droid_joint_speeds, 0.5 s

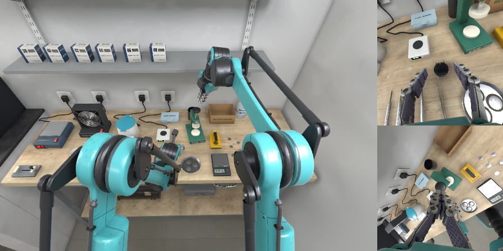R joints -6 37 92 9 72 65, 748 -71 279, 30 18 -94, -82 -46 -35, 0. L joints -14 38 154 -13 48 19, 654 65 46, 68 0 -73, 0 -100 0, 70. Torso joints 183. Camera 57 -2 812, 70 -1 -71, -2 -100 0

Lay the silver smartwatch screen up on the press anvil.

[0.00, 0.00, 0.00, 0.00, 0.00, 0.00, 1.00, 0.00, 0.08, 0.04, 0.00, 0.00, -0.01, 0.40, 0.000]
